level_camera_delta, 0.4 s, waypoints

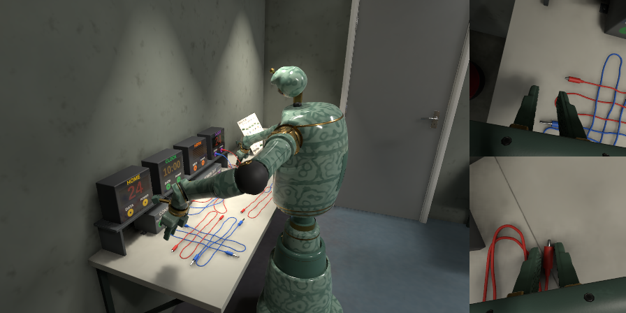R 16 737 1875, -33 91 27, 62 -1 79, 21. L -255 616 853, -35 92 16, 39 -1 92, 25. Base. Camera 753, -1 34 94, 100 2 0

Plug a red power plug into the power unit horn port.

R506501494501515500500 L500500500 B500500500
